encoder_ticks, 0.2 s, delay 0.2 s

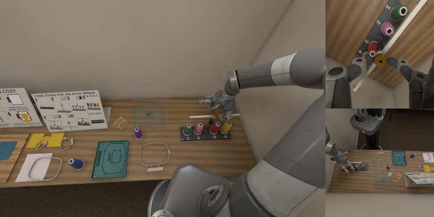R joints 16 29 32 118 -36 45 -40, 518 90 271, 0 0 -100, 50 87 0, 32, tips 0 -28 176, 30 119 162, 0 27 178, -30 118 163. Torso joints 906. Base. Head 26 57. Camera 3 187 981, 49 24 -84, 44 -90 0
2231,2382,2409,3394,1639,2557,1590,32,0,-28,176,30,119,162,0,27,178,-30,118,163,906,0,0,2048,2342,2700

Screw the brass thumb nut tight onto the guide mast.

2287,2402,2477,3394,1578,2575,1348,10,0,-15,172,30,121,160,0,7,172,-30,121,160,905,0,0,2048,2341,2700
